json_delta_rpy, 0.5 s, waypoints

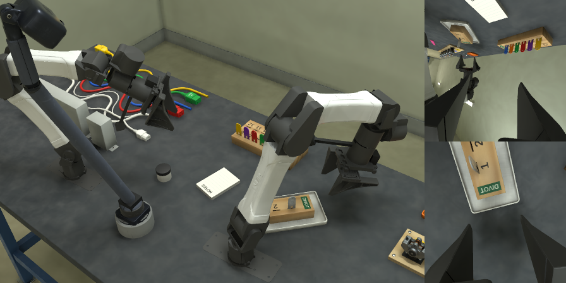R 314 -410 103, -16 22 -96, 78 62 1, 75. L 217 15 211, 43 -72 -55, 86 51 1, 75. Camera -616 -764 1063, 61 47 -64, 57 -82 -7

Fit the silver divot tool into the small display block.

{"done": true}
